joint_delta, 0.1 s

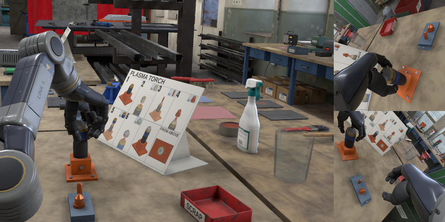R joints 60 69 -57 119 63 -94 29, 453 -217 220, 4 1 -100, 97 24 4, 31, tips 15 24 124, 24 70 125, 6 70 125, -10 40 66, -21 39 60. L joints 33 85 -87 78 94 -56 -15, 568 59 132, 0 0 -100, -53 85 1, 50, tips 16 -14 124, 24 -79 126, 6 -79 125, -10 -40 66, -21 -39 60. Torso joints 613. Base. Camera 26 -1096 527, 58 78 -25, 81 -59 4

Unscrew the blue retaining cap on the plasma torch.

R501497498501498502499501t500500500i500500500m500500500r500501500l501500500 L455471554382615387185499t500500500r500500500l500500500 T501 B500500500
